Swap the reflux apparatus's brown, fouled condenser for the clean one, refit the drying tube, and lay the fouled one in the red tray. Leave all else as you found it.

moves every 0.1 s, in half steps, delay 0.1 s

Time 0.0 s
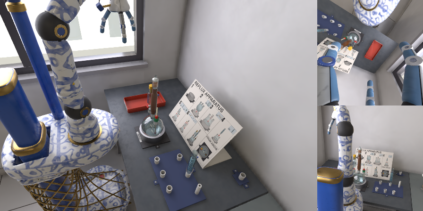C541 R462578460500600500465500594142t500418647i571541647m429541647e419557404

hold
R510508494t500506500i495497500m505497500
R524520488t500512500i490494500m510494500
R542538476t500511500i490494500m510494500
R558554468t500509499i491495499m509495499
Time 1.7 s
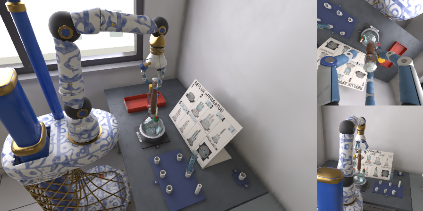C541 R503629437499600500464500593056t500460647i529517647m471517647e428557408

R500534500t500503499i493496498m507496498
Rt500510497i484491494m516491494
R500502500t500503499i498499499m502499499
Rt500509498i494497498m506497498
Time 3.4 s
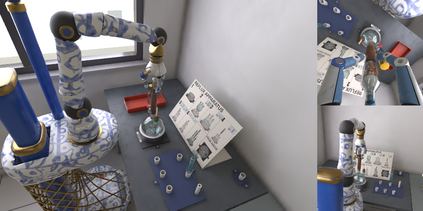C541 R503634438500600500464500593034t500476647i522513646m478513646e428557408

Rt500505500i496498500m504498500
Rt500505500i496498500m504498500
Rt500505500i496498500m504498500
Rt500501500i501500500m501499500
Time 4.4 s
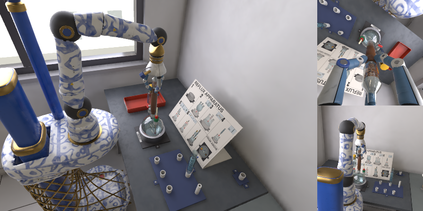C541 R503634438500600500464500593020t500484646i516510646m484510646e428557408

R500458500
R495448497
R472454480
R450470460
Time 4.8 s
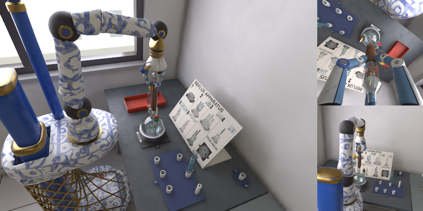C541 R503627438500600500464500593020t500484646i516510646m484510646e427557407

R454490432
R476510411
R502530405
R519540410498500501500
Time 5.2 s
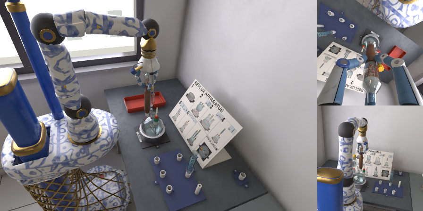C541 R495625425501600501464499593020t500484646i516510646m484510646e417557400

R532548415
R542554420
R546556421
R545556425
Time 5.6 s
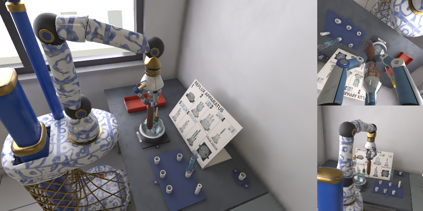C541 R502636405500600501464499593020t500484646i516510646m484510646e424557402

R542560428
R537566437
R526572457
R515574475
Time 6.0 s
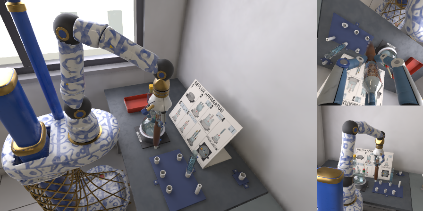C541 R510649392499600501464499593020t500484646i516510646m484510646e437558407

R505562489
R503544497
R499522502
hold
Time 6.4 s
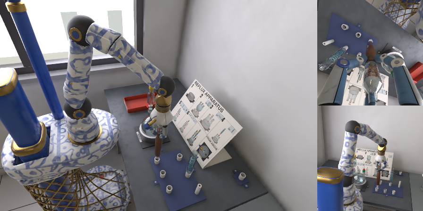C541 R511660389500600500464500593020t500484646i516510646m484510646e442559408

hold
hold
hold
hold
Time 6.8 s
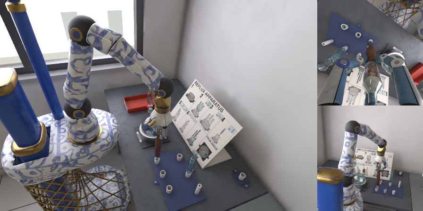C541 R511661390500600500464500593020t500484646i516510646m484510646e442559408

hold
R501502502
R501504504
R500506506
R500506506
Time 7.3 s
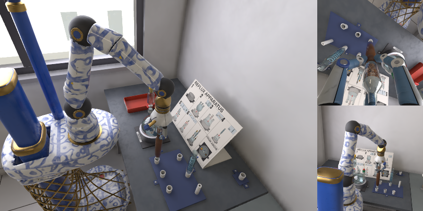C541 R511662390500600500464500593020t500484646i516510646m484510646e442559409

R501512504
R499518502
R500526500
R500532500
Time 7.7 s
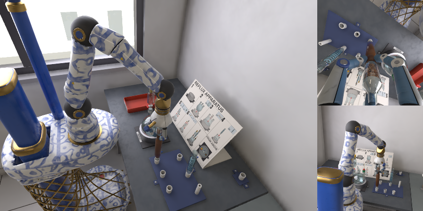C541 R511666391500600500464500593020t500484646i516510646m484510646e444560410

R500530500
R501520498
R500510500
hold
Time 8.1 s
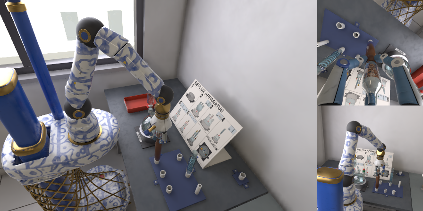C541 R511670391500600500464500593020t500484646i516510646m484510646e447561410

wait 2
Rt500505497i492496496m508496496
Rt500499500i499500500m501500500
Ri501500500m499500500
Rt500499500i501501500m499501500
Rt500499500i502501500m498501500
